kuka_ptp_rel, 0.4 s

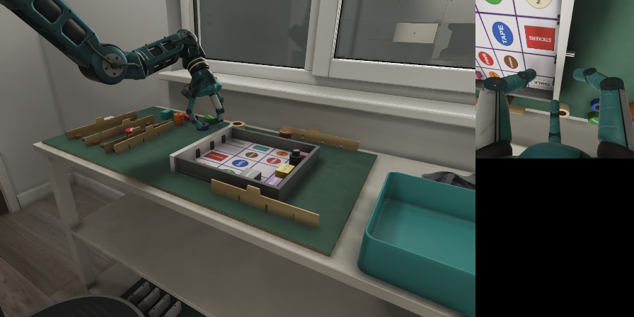R joints 7 35 69 -47 -105 -80, 561 -156 105, 13 -14 -98, 44 90 -7, 70, tips 0 -43 153, 37 22 153, -38 22 153. Torso joints 685. Base. Camera -162 -692 407, 77 47 -43, 53 -85 1

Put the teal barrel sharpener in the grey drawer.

PTP_REL {A1 -8.53, A2 1.85, A3 -3.17, A4 2.54, A5 4.80, A6 -2.25}
GRIP(69.9)
